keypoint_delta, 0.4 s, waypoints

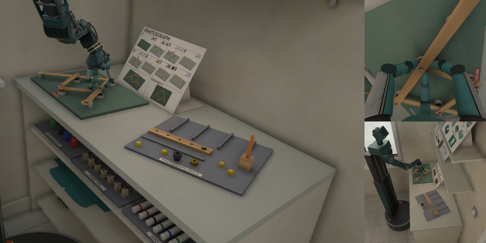R -292 555 1408, 0 100 0, -99 0 10, 28, tips 0 -27 153, 18 11 152, -16 9 152. Base. Camera 1393, 5 43 90, 99 -12 0

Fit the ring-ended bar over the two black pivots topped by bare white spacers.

R500500500515500498485500501t500494500i507504501m490506500 B500500500
